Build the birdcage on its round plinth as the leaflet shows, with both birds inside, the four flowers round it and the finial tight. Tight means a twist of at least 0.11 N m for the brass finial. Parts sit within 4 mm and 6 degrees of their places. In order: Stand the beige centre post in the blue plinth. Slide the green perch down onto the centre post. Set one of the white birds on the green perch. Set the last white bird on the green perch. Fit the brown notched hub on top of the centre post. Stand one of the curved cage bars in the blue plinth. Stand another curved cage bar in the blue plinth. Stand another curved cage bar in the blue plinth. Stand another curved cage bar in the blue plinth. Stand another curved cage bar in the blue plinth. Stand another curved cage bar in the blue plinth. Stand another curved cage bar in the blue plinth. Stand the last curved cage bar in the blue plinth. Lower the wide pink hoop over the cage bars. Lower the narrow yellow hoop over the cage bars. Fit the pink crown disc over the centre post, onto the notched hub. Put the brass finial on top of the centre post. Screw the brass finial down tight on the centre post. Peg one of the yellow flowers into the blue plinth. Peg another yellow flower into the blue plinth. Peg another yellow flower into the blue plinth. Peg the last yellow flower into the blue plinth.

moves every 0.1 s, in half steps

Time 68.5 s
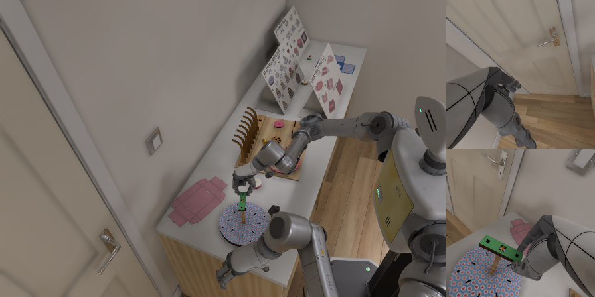C546 R500778451497598480401500514010t516532633i517568635m507549568r489546561e582757522 L498722345500600500597500523104t509510633i525388635m506387635r489387631e554693269

hold
R504500500502498500500
R506500500
R504500500
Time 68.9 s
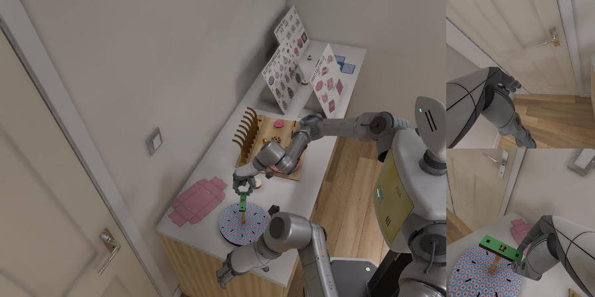C546 R500778451498598481401500513010t516532633i517568635m507549568r489546561e582756522 L498722345500600500597500523104t509510633i525388635m506387635r489387631e554693269

hold
R502502500
R502504500
R502506500
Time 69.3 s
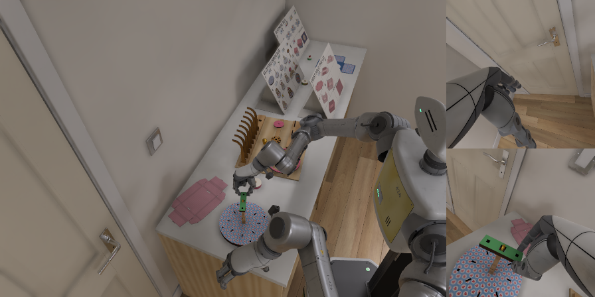C546 R500779451498598481401500513010t516532633i517568635m507549568r489546561e582757522 L498722345500600500597500523104t509510633i525388635m506387635r489387631e554693269

R502504500
R502502502
hold
hold
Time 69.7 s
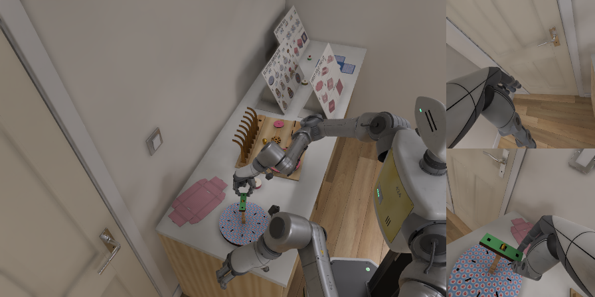C546 R500780451498598481401500513010t516532633i517568635m507549568r489546561e583757522 L498722345500600500597500523104t509510633i525388635m506387635r489387631e554693269

hold
R504490500
R504484500
R502488500
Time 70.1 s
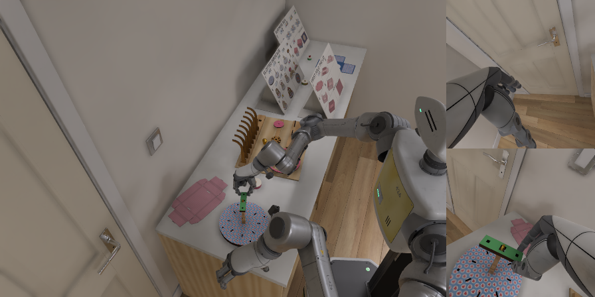C546 R500779451498598481401500513010t516532633i517568635m507549568r489546561e582757522 L498722345500600500597500523104t509510633i525388635m506387635r489387631e554693269

hold
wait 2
R500500500
R498500500
hold
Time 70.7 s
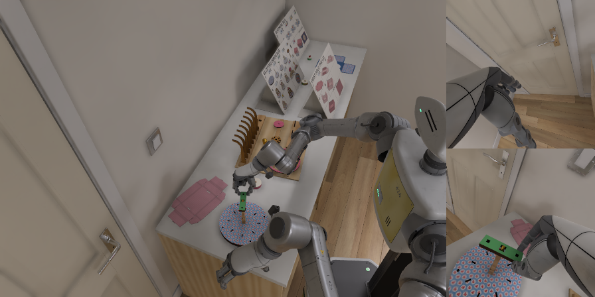C546 R500778451498598481401500513010t516532633i517568635m507549568r489546561e582756522 L498722345500600500597500523104t509510633i525388635m506387635r489387631e554693269

R502500502
R502502502
R502504502
R502506500
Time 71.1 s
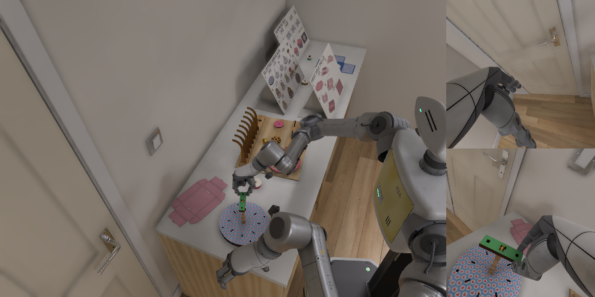C546 R500779451498598481401500513010t516532633i517568635m507549568r489546561e582757522 L498722345500600500597500523104t509510633i525388635m506387635r489387631e554693269

R502506500
hold
hold
hold
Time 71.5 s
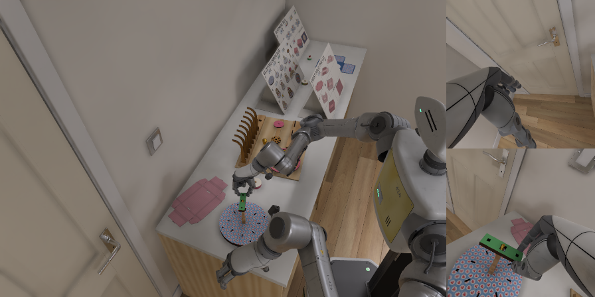C546 R500780451498598481401500513010t516532633i517568635m507549568r489546561e582757522 L498722345500600500597500523104t509510633i525388635m506387635r489387631e554693269

R502490500
R502484500
hold
hold
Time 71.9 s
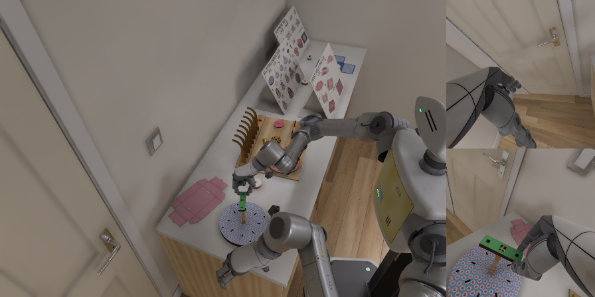C546 R500778451498598481401500513010t516532633i517568635m507549568r489546561e582757522 L498722345500600500597500523104t509510633i525388635m506387635r489387631e554693269

hold
R504498500498500500500
R504498498
hold
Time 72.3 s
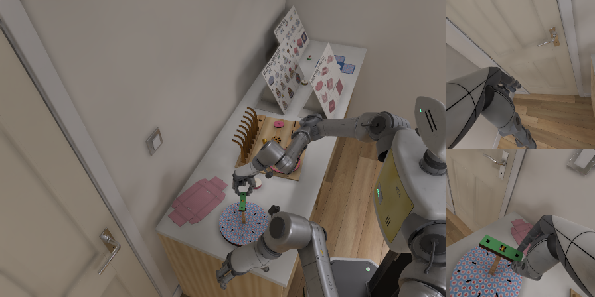C546 R500778451498598480401500513010t516532633i517568635m507549568r489546561e582757522 L498722345500600500597500523104t509510633i525388635m506387635r489387631e554693269

R502500500
R502502500
R502504500
R502506500
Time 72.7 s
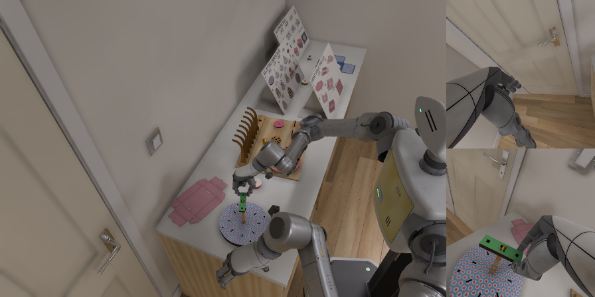C546 R500779451498598480401500513010t516532633i517568635m507549568r489546561e582757522 L498722345500600500597500523104t509510633i525388635m506387635r489387631e554693269

R502504500
hold
R502500502
hold
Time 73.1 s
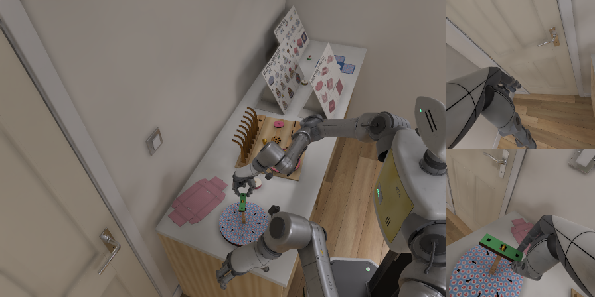C546 R500780451498598480401500513010t516532633i517568635m507549568r489546561e583758522 L498722345500600500597500523104t509510633i525388635m506387635r489387631e554693269

R502498500
hold
hold
R502490500
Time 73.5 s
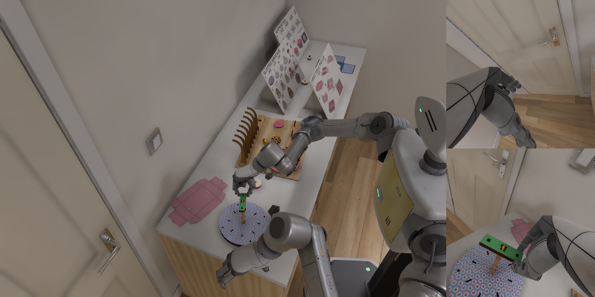C546 R500779451498598480401500513010t516532633i517568635m507549568r489546561e583758522 L498722345500600500597500523104t509510633i525388635m506387635r489387631e554693269

R502484500
hold
hold
hold
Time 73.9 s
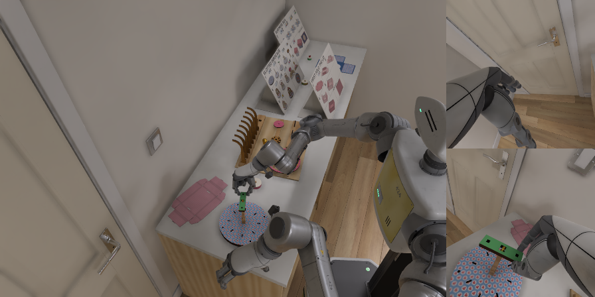C546 R500778451498598480401500513010t516532633i517568635m507549568r489546561e582757522 L498722345500600500597500523104t509510633i525388635m506387635r489387631e554693269

R504498504500502500500
R504498506
R504500506
R502500502
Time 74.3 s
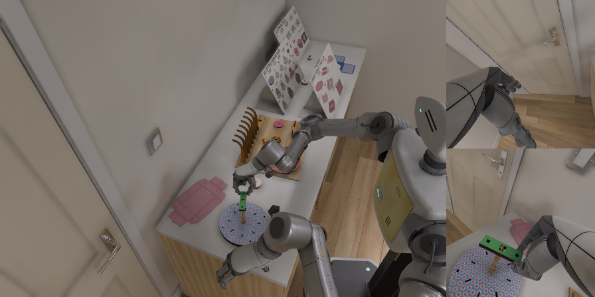C546 R500778452498598480401500514010t516532633i517568635m507549568r489546561e582757522 L498722345500600500597500523104t509510633i525388635m506387635r489387631e554693269

R502502500
R502504500
R502506500
R502504500
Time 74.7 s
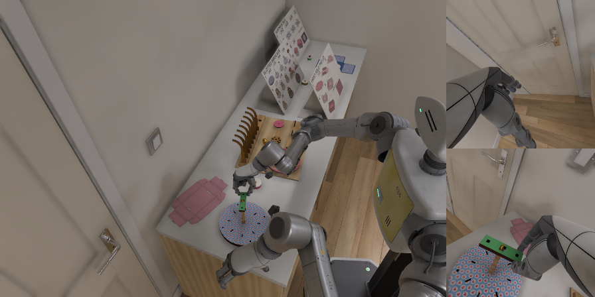C546 R500779451498598480401500514010t516532633i517568635m507549568r489546561e583757522 L498722345500600500597500523104t509510633i525388635m506387635r489387631e554693269

R502502500
hold
hold
Rt502506499
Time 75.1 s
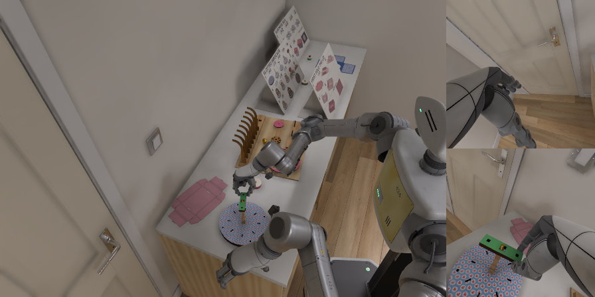C546 R500779451498598480401500514010t516532633i517568635m507549568r489546561e583758522 L498722345500600500597500523104t509510633i525388635m506387635r489387631e554693269

hold
R502500502
R502502502t503507499
Rt503507499
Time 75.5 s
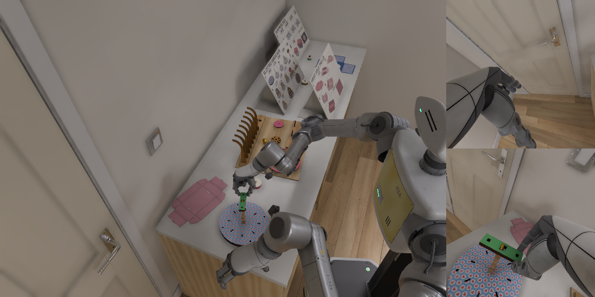C546 R500780452498598480401500514010t516532634i517568635m507549568r489546561e583758522 L498722345500600500597500523104t509510633i525388635m506387635r489387631e554693269

Rt503507498
Rt503506498
Rt503506498
R502496500t503506499
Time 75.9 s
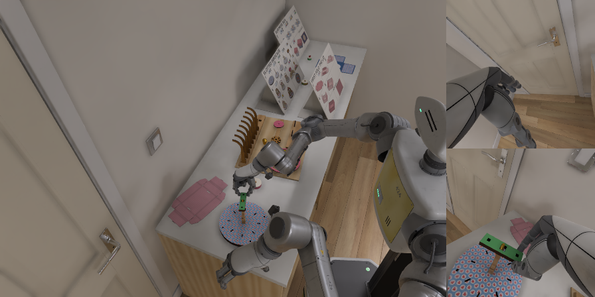C546 R500780452498598480401500514010t516532633i517568635m507549568r489546561e583758522 L498722345500600500597500523104t509510633i525388635m506387635r489387631e554693269

R502490500t503506499
R504482500t503506499
R504486500t503507499
R502494500t503507499
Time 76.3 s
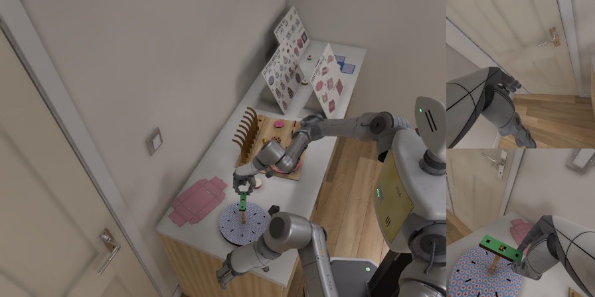C546 R500778451498598480401500514010t516532634i517568635m507549568r489546561e582757522 L498722345500600500597500523104t509510633i525388635m506387635r489387631e554693269

Rt503507498
Rt503506498
Rt503506498
R498500500t503506499
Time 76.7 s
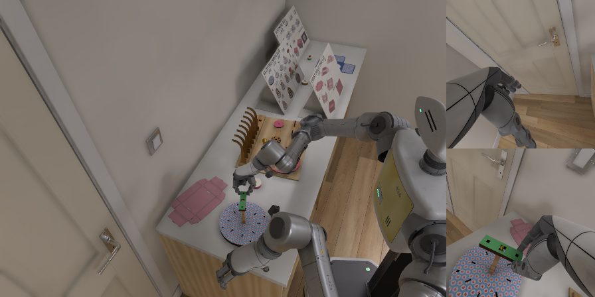C546 R500778451498598480401500514010t516532633i517568635m507549568r489546561e582757522 L498722345500600500597500523104t509510633i525388635m506387635r489387631e554693269

R496500500498498498500t503506499
R498500500t503506499
R500500502t503507499
R502502500t503507498
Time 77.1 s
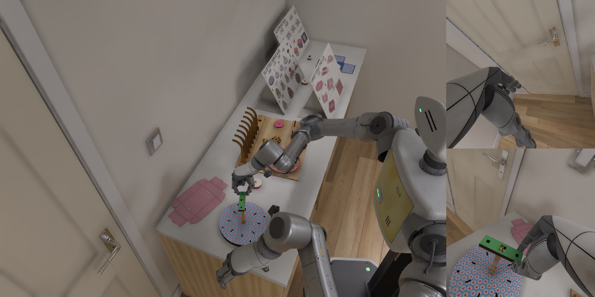C546 R499778452499598479401501513010t516532634i517568635m507549568r489546561e582757522 L498722345500600500597500523104t509510633i525388635m506387635r489387631e554693269

R502504500t503507498
R502506500t503506498
R502504500t503506499
R504502500t503506499
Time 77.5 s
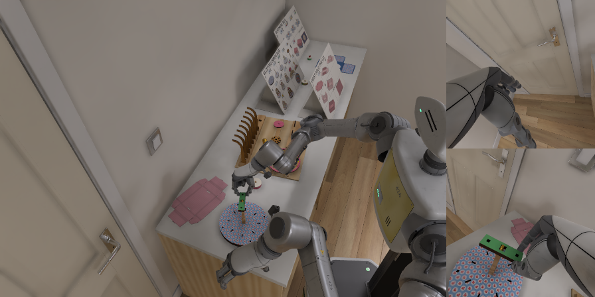C546 R499779451499598479401501513010t516532634i517568635m507549568r489546561e582757522 L498722345500600500597500523104t509510633i525388635m506387635r489387631e554693269

Rt503506499
Rt503507499
Rt503507499
Rt503507498
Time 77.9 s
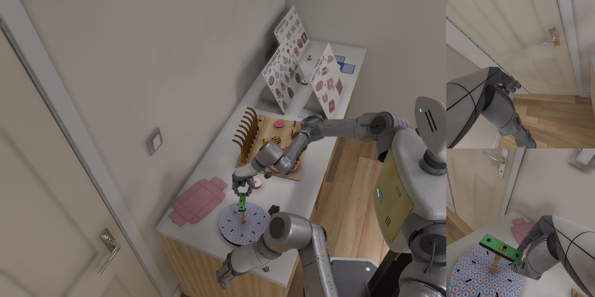C546 R499780451499598479401501513010t516533634i517568635m507549568r489546561e583758522 L498722345500600500597500523104t509510633i525388635m506387635r489387631e554693269

R502490502t503506498
R502484502t503506498
R502488500t503506499
Rt503506499
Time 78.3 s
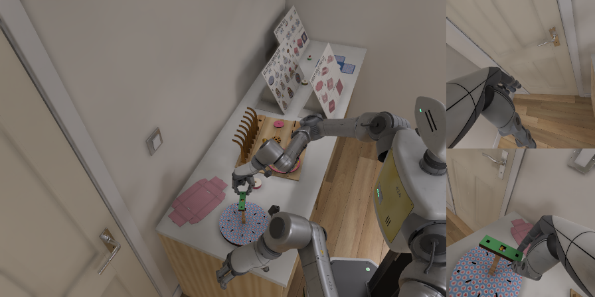C546 R499778451499598479401501513010t516532634i517568635m507549568r489546561e582757522 L498722345500600500597500523104t509510633i525388635m506387635r489387631e554693269

Rt503506499
Rt503507499
Rt503507499
R506500498t503507498
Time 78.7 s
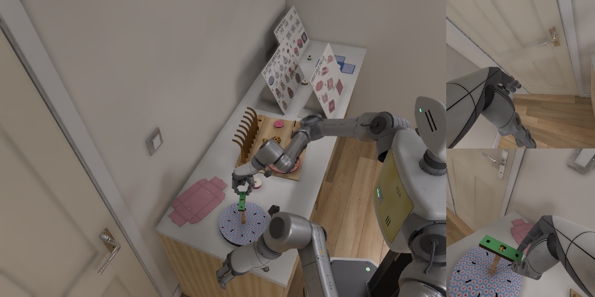C546 R499778451499598479401501513010t516532634i517568635m507549568r489546561e582757522 L498722345500600500597500523104t509510633i525388635m506387635r489387631e554693269

R508500495t503506498
R508500497t503506498
R504500500t503506499
R502502500t503506499
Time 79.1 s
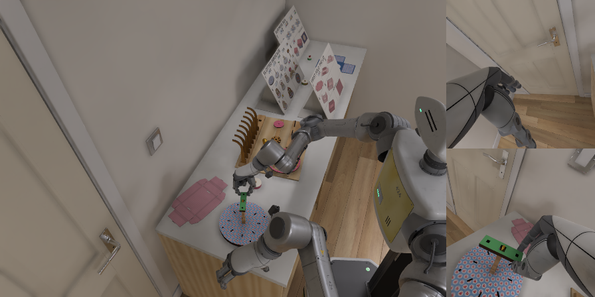C546 R500778451499598479401501513010t516532634i517568635m507549568r489546561e582757522 L498722345500600500597500523104t509510633i525388635m506387635r489387631e554693269

R502504500t503506499
R502506502t503507499
R502506502t503507498
Rt503507498
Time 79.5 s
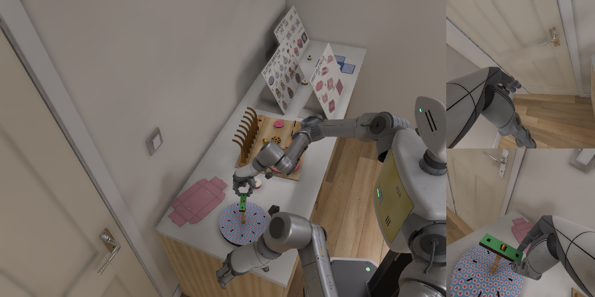C546 R500780451499598479401501513010t516533634i517568635m507549568r489546561e583758522 L498722345500600500597500523104t509510633i525388635m506387635r489387631e554693269

Rt503506498
Rt503506499
Rt503506499
R502496500t503506499
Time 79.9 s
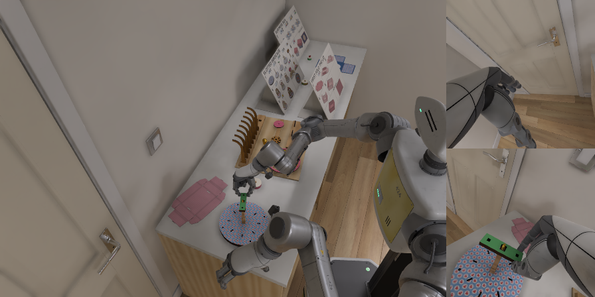C546 R500780451499598479401501513010t516532634i517568635m507549568r489546561e583758522 L498722345500600500597500523104t509510633i525388635m506387635r489387631e554693269

R502490500t503507499
R502486500t503507499
R502490500t503507498
Rt503506498
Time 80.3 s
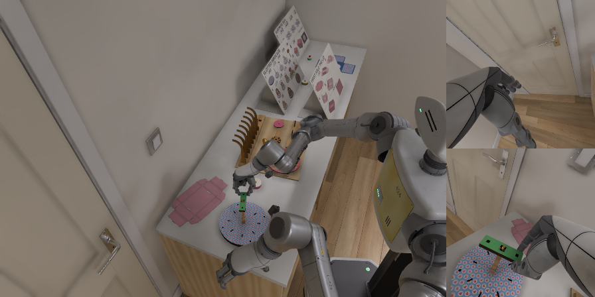C546 R500778451499598479401501513010t516533634i517568635m507549568r489546561e582757522 L498722345500600500597500523104t509510633i525388635m506387635r489387631e554693269

Rt503506498
Rt503506499
Rt503506499
R500498500t503506499
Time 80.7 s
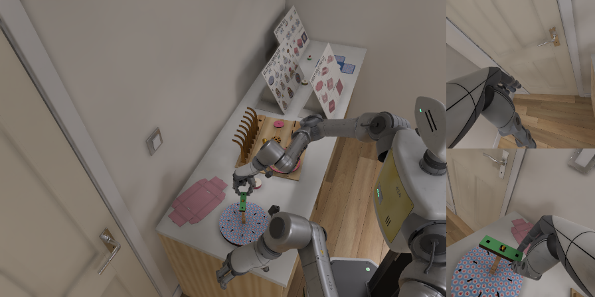C546 R500778451499598479401501513010t516532634i517568635m507549568r489546561e582757522 L498722345500600500597500523104t509510633i525388635m506387635r489387631e554693269

R498498500502502502500t503507499
R498500500t503507499
Rt503507498
R502502500t503507498
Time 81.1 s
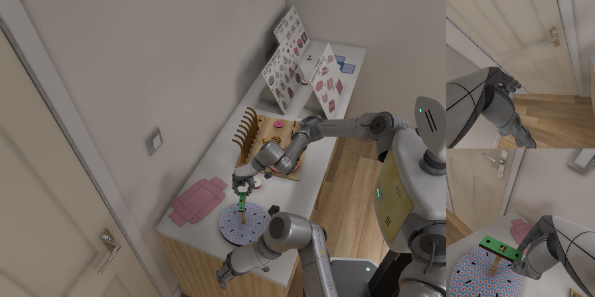C546 R499778451498598480401501514010t516533634i517568635m507549568r489546561e582757521 L498722345500600500597500523104t509510633i525388635m506387635r489387631e554693269

R502504500t503506498
R502504502t503506499
R502504502t503506499
R502502500t503506499
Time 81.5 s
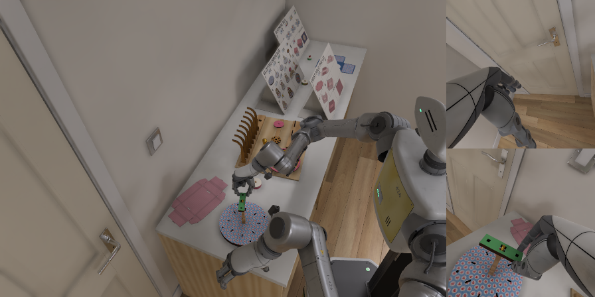C546 R499780451498598480401501514010t516532634i517568635m507549568r489546561e582758521 L498722345500600500597500523104t509510633i525388635m506387635r489387631e554693269

Rt503507498
Rt503507498
Rt503507498
Rt503506499
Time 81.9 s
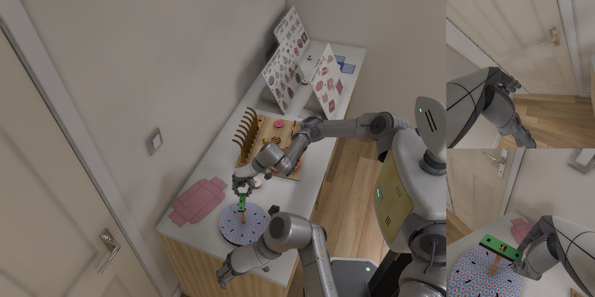C546 R499780451498598480401501514010t516533634i517568635m507549568r489546561e582758521 L498722345500600500597500523104t509510633i525388635m506387635r489387631e554693269

R504492500t503506499e494490504
R504486500t503506499e492488505
R502488502t503507499
Rt503507498
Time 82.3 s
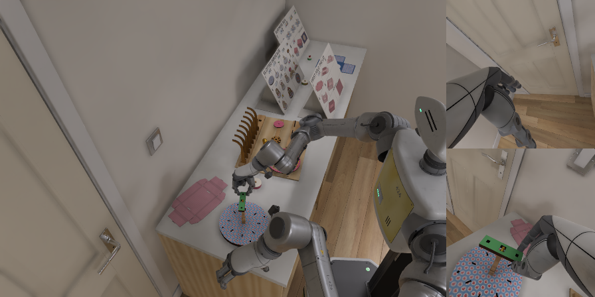C546 R499778451498598480401501514010t516532634i517568635m507549568r489546561e582756522 L498722345500600500597500523104t509510633i525388635m506387635r489387631e554693269

Rt503507498
Rt503506498
Rt503506499
R502500500498498500500t503506499
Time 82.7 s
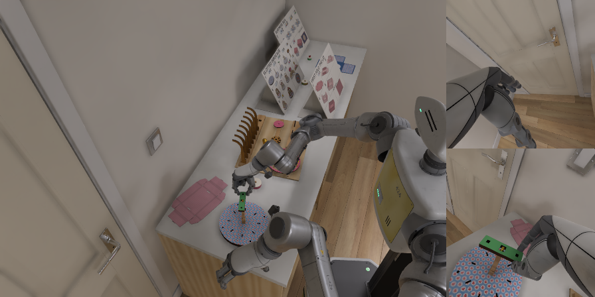C546 R499778451498598480401501513010t516532634i517568635m507549568r489546561e582756522 L498722345500600500597500523104t509510633i525388635m506387635r489387631e554693269

R502500502498498498500t503507499
R504502502498500498500t503507499
R504502502t503507498
R502502500t503507498
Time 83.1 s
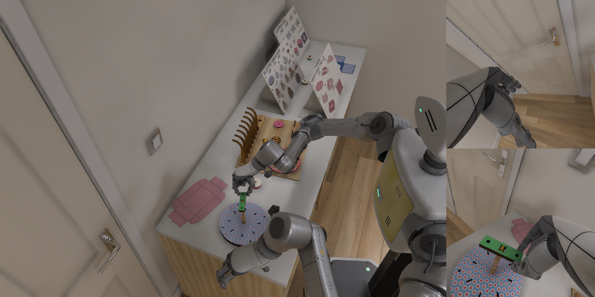C546 R500779451499598479401502513010t516533634i517569635m507549568r489546561e582757522 L498722345500600500597500523104t509510633i525388635m506387635r489387631e554693269

R502502500t503506498
R502502500t503506499
Rt503506499
Rt503507499
